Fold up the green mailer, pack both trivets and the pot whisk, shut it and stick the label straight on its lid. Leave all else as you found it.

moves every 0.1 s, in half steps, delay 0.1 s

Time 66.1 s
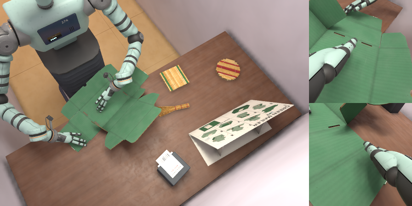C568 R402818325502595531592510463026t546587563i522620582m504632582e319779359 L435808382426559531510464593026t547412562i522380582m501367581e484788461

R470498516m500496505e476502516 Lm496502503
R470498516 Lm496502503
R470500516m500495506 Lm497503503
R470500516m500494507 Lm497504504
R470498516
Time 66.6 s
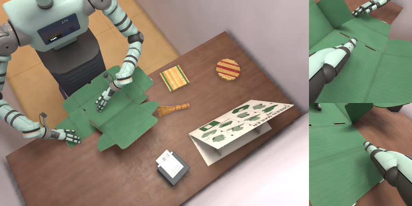C568 R394818329503595531592510463026t546587563i522620582m504632582e312779363 L435808382426559531510464593025t547412562i522380582m503370584e484788461

R474498516m499494507
R482498509m499493508
R489492500
R497474497m498493507 L501508502
R501454497m498494506 L501514502
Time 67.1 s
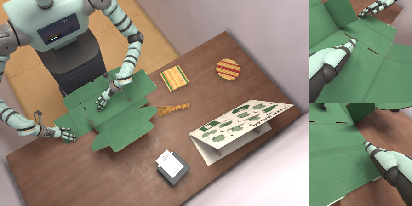C568 R389816331502595531592510463024t546587563i522620582m504628587e306778366 L435808382426559531510464593024t547412562i522380582m505371586e484788461

R502446499m499499501 L499516503
R500450500m501504496e497480482 L498516501
R500470500m501505495 L498514501m491502502
Lm489502503
hold
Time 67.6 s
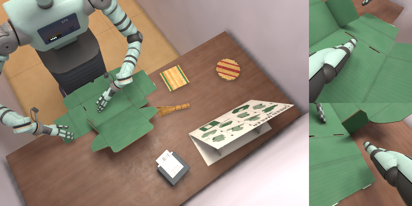C568 R389806331502595531592511463024t546587563i522620582m504628587e305772361 L435810382425560529509466594025t547412562i522380582m511370584e482789462

Lm486503504
Lm485503504
Lm484504504
Lm483504504
R499498498 Lm482504503
Lm482505504
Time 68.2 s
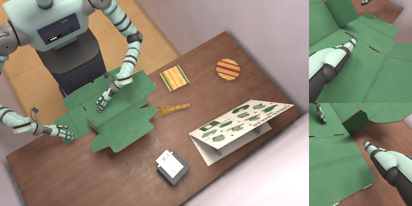C568 R389806331502595532592511463025t546587563i522620582m504629586e305772361 L435810382426560529509466594025t547412562i522380582m511370584e482790462

Lm481505505
Lm481506505
Lm480507506
R494496513505502496500 L499510503m480507505
R485496538515506488500 L499514503m479508506
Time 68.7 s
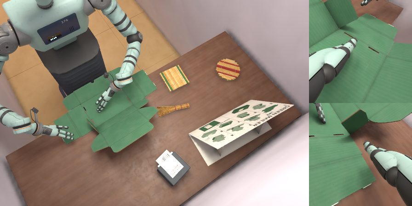C568 R389806331502595532592510463025t546587563i522620582m504629586e305772361 L435810382426560529509467594025t547412562i522380582m509370584e482790462

R472494566526510479500 Lm478508506
R462492592539512472500e441518585
R458492608544514468500e439522609 Lm477508506
R459492616547516465500e443518625 Lm476508506
R465494621544512470500e455512627 Lm476509506
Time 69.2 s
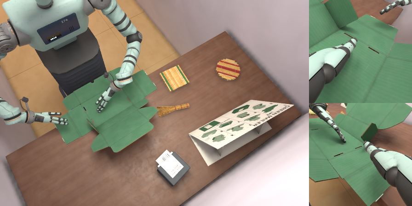C568 R382804351525580554590502455025t546587563i522620582m504629586e291776380 L435810381426561528509468594025t547412562i522380582m509370584e482790463

R474498621539508479500 Lm475510507
R483500622535506484500 Lm475510507
R485500622534504487500 Lm474511507
R489508616531502486500e492490608 Lm474511507
R496524607526500484500e510498603 Lm473511507
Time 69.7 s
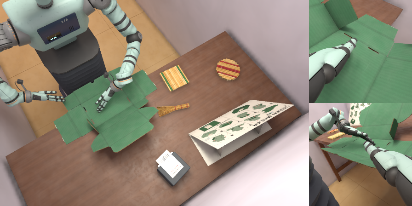C568 R375803388545548575585502447025t546587563i522620582m504629586e282775413 L435810381426561528510468594025t547412562i522380582m508370584e482790463

R508544589517498483500e527510586 Lm473512508
R523568566504496481500e545530560
R537574539497498486500e554542535 Lm472512507
R549562511498504494500 Lm471512507
R554536490500510500500
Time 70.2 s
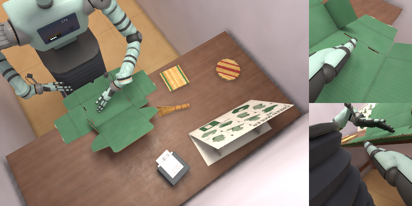C568 R380818407552534579585493448025t546587563i522620582m504629586e291781434 L435810382426561528510468594025t547412562i522380582m507370584e482790463

R552508478499512503500
R539478474 Lm471513507
R522452474501496502500
R514438469503488503500e486506441
R518436459504486505500e490510418
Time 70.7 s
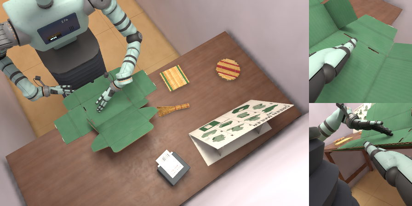C568 R391815401553534577583494445025t546587563i522620582m504629586e297787430 L435810381426561528510469594025t547412562i522380582m507370584e482790463

R526440449504484509500e499512391
R533448440503482514500i501501499e511508372 Lm472514507
R537462434502482516500e524504368
R541476433500486517500 Lm472515508
R541488439498492518500m502505494
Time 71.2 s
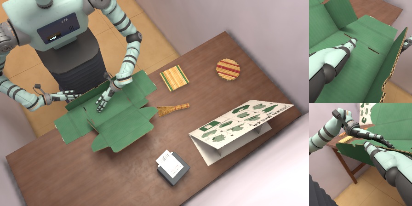C568 R398802386535538586591507460022t546587563i522621581m502623591e298789399 L435810381426561528510469594025t547412562i522380582m507370584e482790463

R536498448499494515500m502507492 Lm472513507
R524504463500498511500 Lm472515509
R511502483m499507493
R494500507499502498500m497507492 Lm472514508
R478496532500504489500m497508492
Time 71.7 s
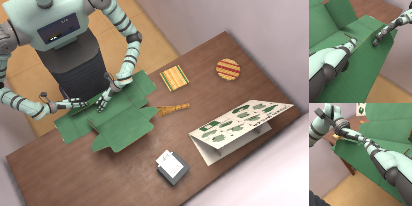C568 R404801377528541587592516464023t546587563i522621581m507625590e306787380 L435810381426561528510469594025t547412562i522380582m507370584e482790463

R465500554499510481500m496507492e462514596
R456514570500514478500m496505493e457512634 Lm472514509
R448524561502514484500m495503496e460496625
R445528530503512497500m497501498 Lm472515509
R440532500505510509500 Lm472516510
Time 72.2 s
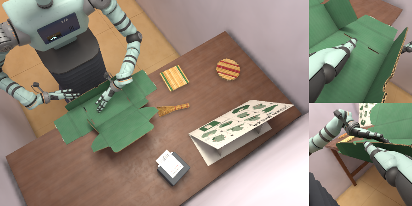C568 R393804391541536584589503455027t546587563i522621581m502632582e296788405 L435810381426561528510469594025t547412562i522380582m507370584e482790463

R435532480508506516500m501497503
R439526474506502517500m502497504
R452520480506502515500 Lm472516510
R470512488504502509500 Lm472516510
Rm500499501 Lm472517510
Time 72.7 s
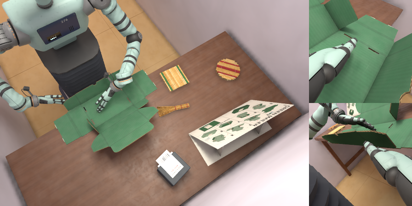C568 R378812386541537584586516451025t546587563i522621581m504630585e287780408 L435810381426561528509469595024t547412562i522380582m507371585e482790463

Lm472516510
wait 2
Lm472517510
R503494497
R509480484498498501500e504502481
R516466468498494501500e506502455 Lm472517509
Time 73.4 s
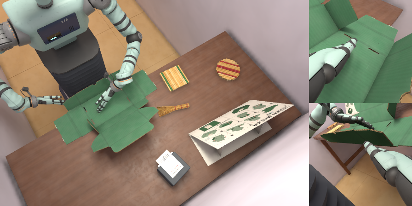C568 R377812386541537584585517451025t546587563i522621581m504629586e286779408 L435810381426561528509469595024t547412562i522380582m507371585e482790463

R527464447496482500500e519504411 Lm472516509
R535470431492470497500e540504382
R543478439490466497500e553504387 Lm472517510
R551486459490468497500
R564496477490464495500m501501499 L498516507
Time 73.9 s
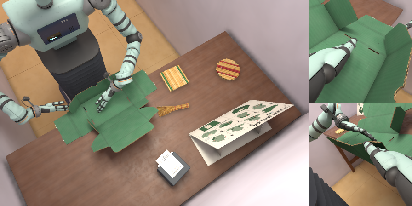C568 R384804372524541588594514468024t546587563i522620582m503628587e294780384 L435810381426561527509469595024t547412562i522380582m507371585e482790463

R574506493489460494500
R566516515492458495500 Lm472517510
R548522535494458496500m501501499
R524520540494464496500 Lm472517510
R503514531497474499500
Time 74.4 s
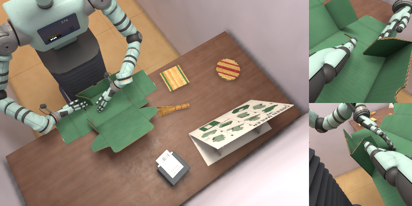C568 R399807371495547588600508501025t546587563i522621581m504629586e316784366 L435810381426561527509469595024t547412562i522380582m507371585e482790463

R495498504500498500500
R493482477501522502500
R477476464503536503500e453494522
R462476461506542504500e436492535 L498512507
R455478477506538504500m499499501 L502492510
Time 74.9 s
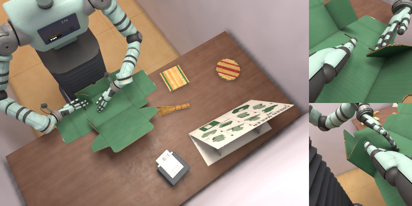C568 R398807371496547588600508501025t546587563i522621581m504630585e313783367 L435810381426561527510469595024t547412562i522380582m507371585e482790463

R453480495508530505500 L513472517515500501500
R453462507516526509500 L535472529511498506500m477516509e528484517
R461440511522522513500 L560478543508498514500m484513506e525488544
R495432504510510515500 L583484560501498519500m492508504e528486566
R535434495496498519500 L598486570496496523500m502495497e526484578
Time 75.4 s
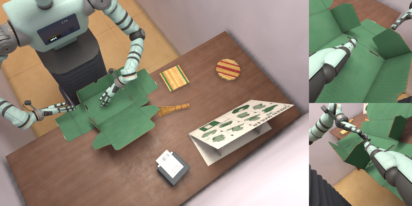C568 R386797369519537591595518473025t546587563i522621581m503629586e295776376 L442804386423556529511467594017t547412562i522380582m485385596e487787468

R569438491484490521500 L602488570495496526500m511488492e521482576
R591448491480486521500 L604490569494498524500m514488491e519478566
R598482509482490515500 L604492569492498524500m511492494e516476554
R598518531487494511500 L602494564492496524500m507495495e517476538
R598538542490494508500 L601498545495496515500m506497497e522476513
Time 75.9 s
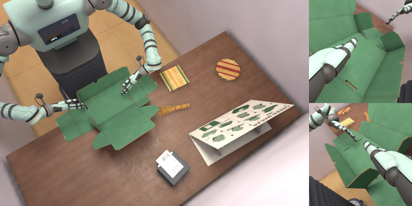C568 R402784367506549587592531477025t546587563i522621581m503629586e311769354 L467801403412541524514475596022t547412562i522380582m496375589e492782487

R599548546491496505500 L600504521498494505500
R596548544491496505500e603538505 L596510504501494502500
R589546543491496505500e597532512 L590512489500494500500
R567540534493498505500e574524514 L569508463499492498500
R544532524494498502500 L548504441501490497500
